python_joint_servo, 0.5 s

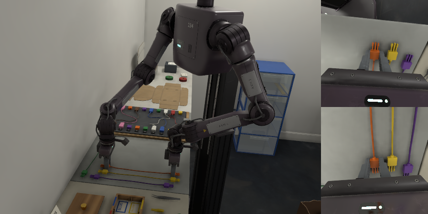R joints 28 -1 -37 44 -36 -63 101, 485 -30 12, 0 0 -100, 55 83 0, 21. L joints -22 27 -32 101 -22 -66 26, 230 142 13, 0 0 -100, 55 83 0, 21. Torso joints 935. Base. Camera 846 1079 852, -45 -79 -42, -88 47 6
right.servo_j([0.489, -0.019, -0.651, 0.773, -0.626, -1.100, 1.759])
right.gripper.move(0.021)
left.servo_j([-0.386, 0.468, -0.561, 1.766, -0.377, -1.154, 0.461])
left.gripper.move(0.021)
torso.move(0.935)
base.move(0.000, 0.000, 0.000)

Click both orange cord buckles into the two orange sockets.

right.servo_j([0.347, -0.007, -0.411, 1.132, -0.836, -1.392, 1.890])
right.gripper.move(0.000)
left.servo_j([-0.488, 0.375, -0.401, 1.998, -0.581, -1.363, 0.429])
left.gripper.move(0.000)
